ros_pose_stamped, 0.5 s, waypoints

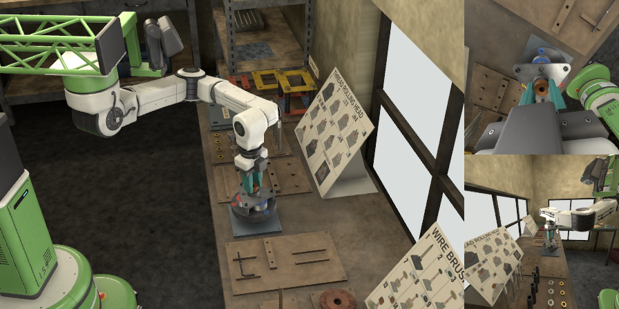R 732 90 943, 1 3 -100, -56 -82 -3, 29. Base. Camera 944 -1156 1962, -17 80 -58, 98 18 -5
pose: {position: {x: 0.7319, y: 0.0897, z: 0.9426}, orientation: {x: -0.955, y: 0.296, z: -0.003, w: 0.015}}
gripper: {position: 0.0290}
base: {forward: 0.0000, left: 0.0000, turn_left: 0.000}

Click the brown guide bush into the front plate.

pose: {position: {x: 0.7326, y: 0.0908, z: 0.9361}, orientation: {x: -0.956, y: 0.292, z: 0.000, w: 0.001}}
gripper: {position: 0.0000}
base: {forward: -0.0001, left: 0.0000, turn_left: 0.000}
